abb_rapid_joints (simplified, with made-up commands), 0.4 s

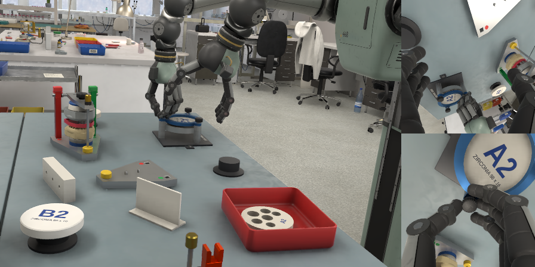R joints 97 -4 -118 44 -75 25 0, 664 -33 944, 0 -1 -100, -77 64 0, 16, tips 0 -16 144, 23 9 144, 0 18 147, -23 9 144. L joints 114 53 -115 109 -57 1 -35, 603 232 1035, 37 -22 -90, 93 2 37, 112, tips 0 66 145, 23 -64 147, 0 -64 147, -23 -64 146. Torso joints 761. Base. Camera 737 1217 1241, -14 -95 -27, -99 13 8
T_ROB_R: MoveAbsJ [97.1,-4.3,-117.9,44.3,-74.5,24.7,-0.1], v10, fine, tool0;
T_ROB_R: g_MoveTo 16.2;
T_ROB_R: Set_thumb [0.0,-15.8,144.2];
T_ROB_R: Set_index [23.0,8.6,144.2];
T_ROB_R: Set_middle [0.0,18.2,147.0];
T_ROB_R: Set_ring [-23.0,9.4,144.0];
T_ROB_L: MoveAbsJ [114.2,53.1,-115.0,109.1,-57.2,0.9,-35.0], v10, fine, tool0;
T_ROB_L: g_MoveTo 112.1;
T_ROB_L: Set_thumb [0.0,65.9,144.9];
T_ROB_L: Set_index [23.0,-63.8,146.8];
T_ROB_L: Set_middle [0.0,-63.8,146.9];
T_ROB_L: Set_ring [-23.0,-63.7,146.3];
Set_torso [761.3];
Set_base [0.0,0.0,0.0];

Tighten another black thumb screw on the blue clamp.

T_ROB_R: MoveAbsJ [97.1,-4.6,-118.1,43.9,-74.7,24.8,52.2], v10, fine, tool0;
T_ROB_R: g_MoveTo 0.9;
T_ROB_R: Set_thumb [0.0,-8.7,141.2];
T_ROB_R: Set_index [23.0,10.1,144.8];
T_ROB_R: Set_middle [0.0,7.9,143.8];
T_ROB_R: Set_ring [-23.0,11.0,144.8];
T_ROB_L: MoveAbsJ [114.1,53.1,-115.0,109.0,-57.1,0.9,-35.1], v10, fine, tool0;
T_ROB_L: Set_thumb [0.0,65.8,145.0];
T_ROB_L: Set_index [23.0,-64.2,146.8];
T_ROB_L: Set_middle [0.0,-64.6,146.8];
T_ROB_L: Set_ring [-23.0,-63.8,146.3];
